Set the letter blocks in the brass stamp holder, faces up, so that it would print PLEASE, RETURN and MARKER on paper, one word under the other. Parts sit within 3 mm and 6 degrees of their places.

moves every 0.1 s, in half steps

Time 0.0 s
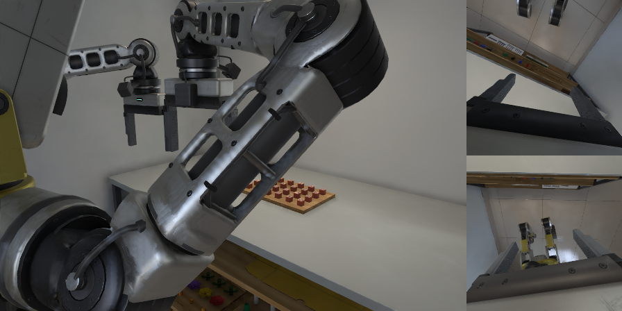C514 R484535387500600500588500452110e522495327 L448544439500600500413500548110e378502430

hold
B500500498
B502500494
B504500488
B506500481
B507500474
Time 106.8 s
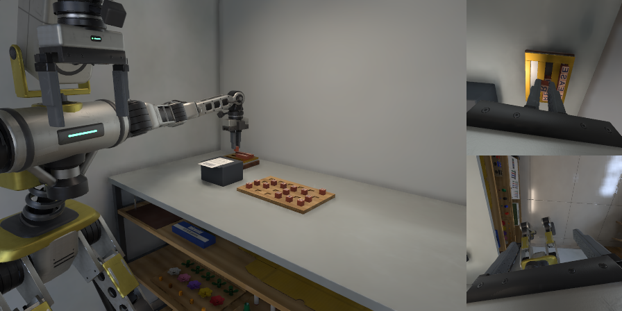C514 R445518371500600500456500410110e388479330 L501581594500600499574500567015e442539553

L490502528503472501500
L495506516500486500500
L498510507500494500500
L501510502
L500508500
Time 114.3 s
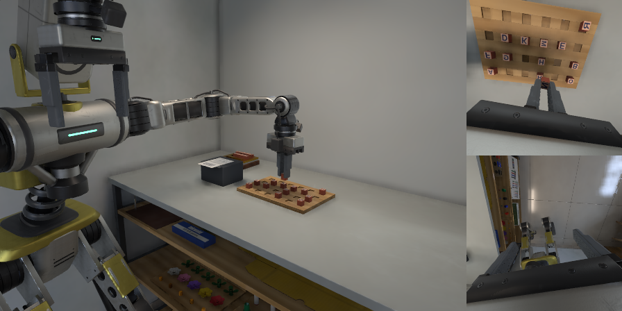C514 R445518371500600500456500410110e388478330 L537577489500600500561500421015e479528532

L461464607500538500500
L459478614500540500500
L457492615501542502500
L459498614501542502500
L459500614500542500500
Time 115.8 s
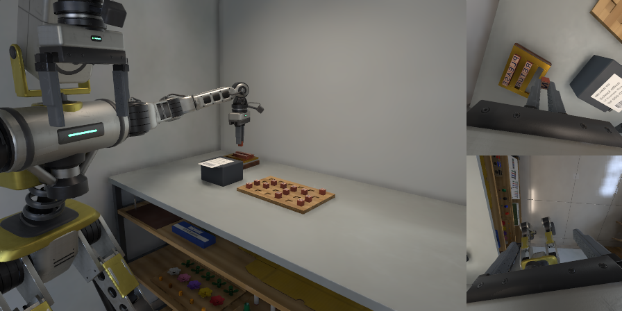C514 R445518371500600500456500410110e388478330 L504572580500600500454500411015e439533554

L465518599502536499500
L472534582502530499500
L481544559503522501500
L489544537503514501500
L497532518500508500500
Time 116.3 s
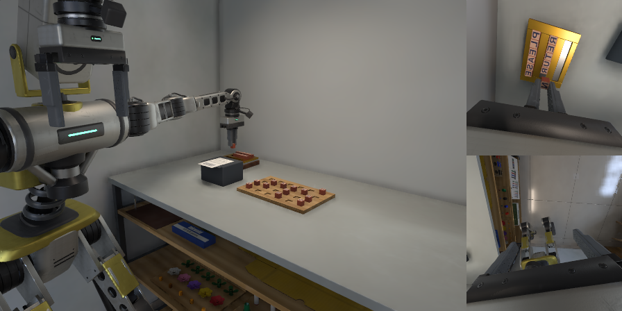C514 R445518371500600500456500410110e388478330 L497579598500600500435500424015e442532553

L500518506
L500510500
L500508500
hold
L502502499
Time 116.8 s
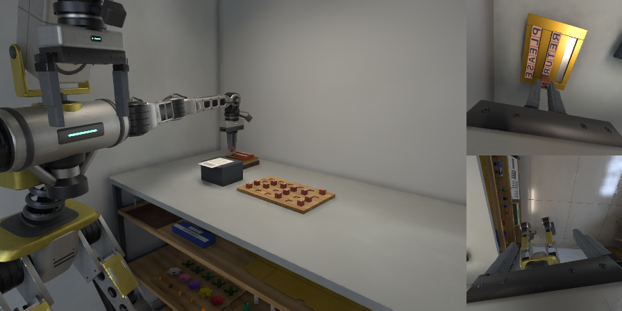C514 R445518371500600500456500410110e388478330 L497583600500600500433500426015e442533553

hold
hold
L500508500500502500500
L501516497
L501516497
L503512497
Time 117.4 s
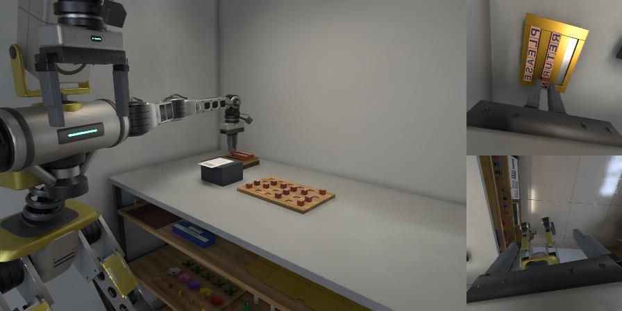C514 R445518371500600500456500410110e388478330 L497586600500600500432500426015e442533553

L502512499
L500514500
L500514500
L500512500
L500508500
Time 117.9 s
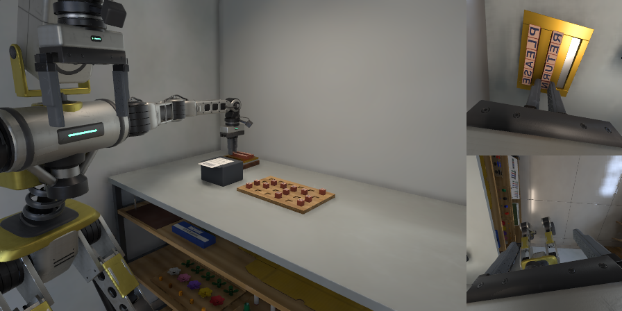C514 R445518371500600500456500410110e388478330 L497589600500600500432500426015e442534553

hold
hold
hold
L500500500500500500510
hold
hold
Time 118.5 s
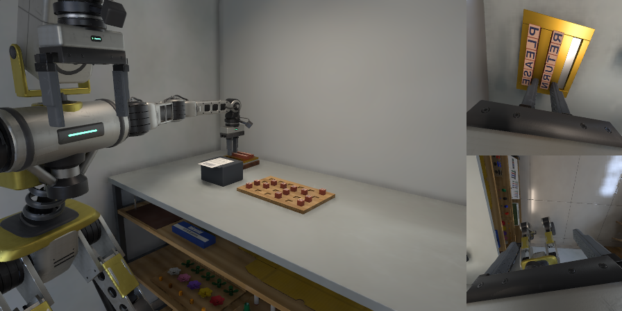C514 R445518371500600500456500410110e388478330 L497590600500600500432500426025e442534553

hold
L500490500
L500472500
L504466492500504500500
L510472480501510502500e497502499
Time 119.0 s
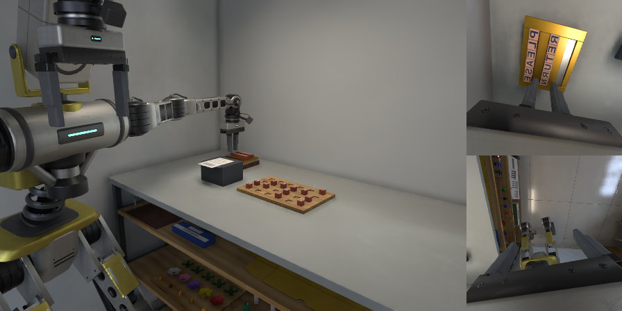C514 R445518371500600500456500410110e388478330 L498584598500600500431500428025e442533553

L523484459500520500500
L536492436500530500500
L546498414500540500500
L556500398498548501500
L560500391498552501500
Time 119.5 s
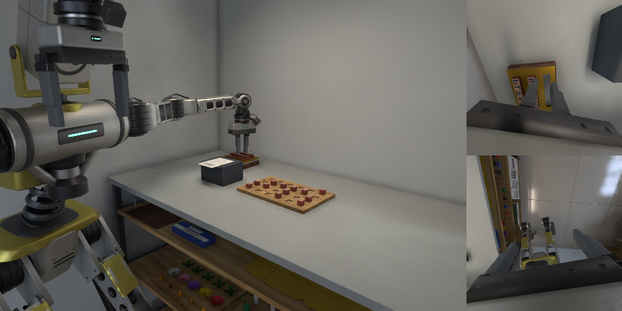C514 R445518371500600500456500410110e388479330 L508583581500600500413500451025e441533553

L562500386500554500500e530504490
L562500386500554500500
L562500386498554501500
L560502386498554501500
L562500386499554498500
